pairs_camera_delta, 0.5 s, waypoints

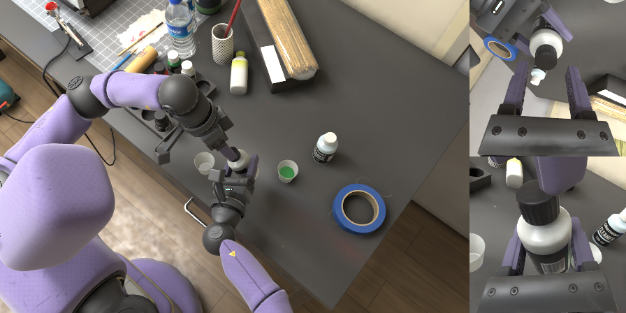R 18 8 884, 27 -83 50, 89 1 -46, 43. L -18 -20 819, 41 45 79, -40 -70 60, 40. Camera 920, 0 -41 -91

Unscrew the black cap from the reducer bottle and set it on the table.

R: position x=+0 y=+0 z=+0 grip=-6 | L: position x=+10 y=+12 z=+19 rotation rx=+0.5 ry=-0.1 rz=+0.1
